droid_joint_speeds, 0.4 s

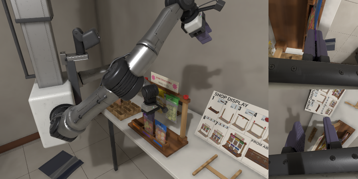R joints 140 34 -101 56 -82 86 65, 611 -330 660, 71 0 -71, -49 -72 -49, 38. L joints 101 2 -102 87 100 -80 10, 486 -95 167, 3 1 -100, -95 -30 -3, 1. Torso joints 188. Camera 120 -941 801, 27 86 -44, 94 -32 -4

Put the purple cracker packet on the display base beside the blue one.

[0.00, 0.00, 0.00, 0.00, 0.00, 0.00, 0.00, 0.60, -0.04, 0.01, -0.01, 0.00, -0.03, 0.03, 0.00, 1.00, 0.000]
